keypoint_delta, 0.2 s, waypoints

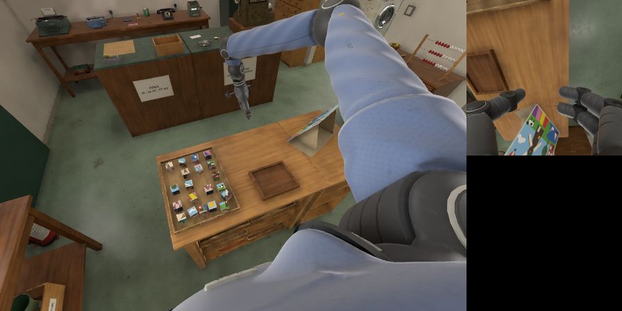R 73 682 890, 24 97 5, -19 0 98, 57, tips 0 -46 173, 15 33 161, -15 33 161. Base. Head -28 50. Camera 959, 0 77 64, 100 0 0

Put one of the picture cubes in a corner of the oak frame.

R460548478488503510486503488t500511487i500499499m500498499 B500500500 E500500
